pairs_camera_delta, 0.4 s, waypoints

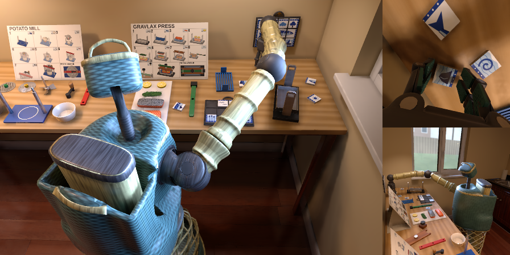R 413 -377 1712, 4 71 71, -71 52 -47, 62. Base. Camera 997, -4 -70 -71

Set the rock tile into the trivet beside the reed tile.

position x=-1 y=+7 z=+6 rotation rx=+0.1 ry=+0.0 rz=+0.0
